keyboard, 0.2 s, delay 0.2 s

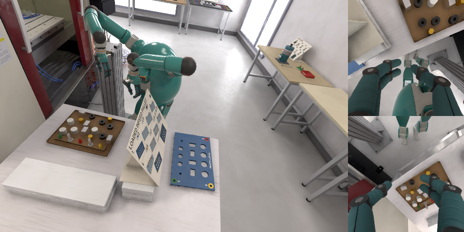R -373 665 1082, -1 100 1, 74 1 -67, 60, tips 0 -39 145, 12 38 147, -12 38 147. L -150 695 930, 0 100 1, -80 -1 60, 19, tips 0 18 145, 12 -18 147, -12 -18 147. Base. Camera 969, 10 67 74, 99 -15 0

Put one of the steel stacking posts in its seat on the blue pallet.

B 53 1 -6.4
